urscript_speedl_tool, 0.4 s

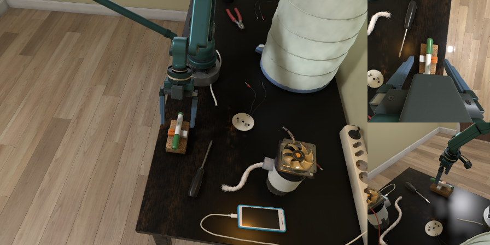R -23 674 488, -5 93 -36, -99 0 14, 80. Camera 1519, -1 81 58, 100 1 0

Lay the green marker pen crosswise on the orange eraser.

speedl(in_tool([0.008, -0.003, -0.074, 0.00, 0.00, 0.00]), a=5)
rq_move(0)
